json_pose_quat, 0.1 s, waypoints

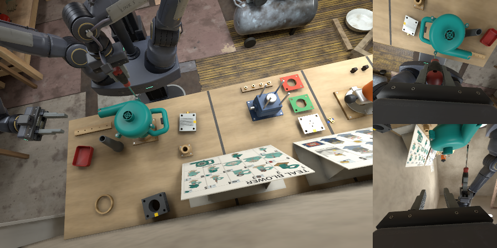R 405 -196 336, 18 98 -7, -98 18 -1, 45. L 279 32 352, 0 0 -100, 15 -99 0, 32. Base. Camera 714 242 888, -36 -3 -93, 19 98 -10
{"right": {"position": [0.405, -0.196, 0.336], "rotation": [0.526, -0.470, 0.560, 0.435], "gripper": 0.045}, "left": {"position": [0.279, 0.032, 0.352], "rotation": [0.001, -0.997, -0.076, 0.000], "gripper": 0.032}, "base": [0.000, 0.000, 0.000]}

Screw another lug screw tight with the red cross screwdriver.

{"right": {"position": [0.404, -0.195, 0.337], "rotation": [0.525, -0.472, 0.560, 0.433]}, "left": {"rotation": [0.001, -0.976, -0.216, 0.000], "gripper": 0.022}}
